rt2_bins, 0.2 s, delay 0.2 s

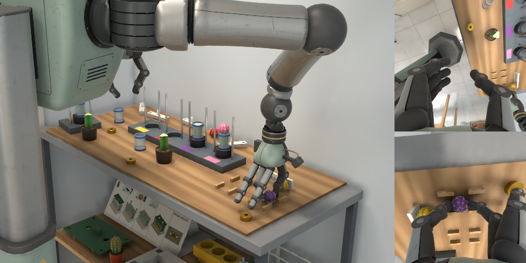R 440 -342 873, -4 0 -100, -98 20 4, 29, tips 0 -25 145, 23 95 136, 0 22 146, -23 94 136. L 338 48 1109, -3 2 -100, 83 -56 -3, 38, tips 0 29 145, 23 -27 146, 0 -27 146, -23 -27 146. Base. Camera -799 -981 1578, 76 53 -36, 57 -82 1

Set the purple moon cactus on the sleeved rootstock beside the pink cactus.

0 131 139 146 128 128 128 227 128 128 128 128 126 130 128 128 128 128 125 130 128 128 128 128 128 128 178 128 128 128 128 128 128 128 128 128 128 128 128 128 128 128
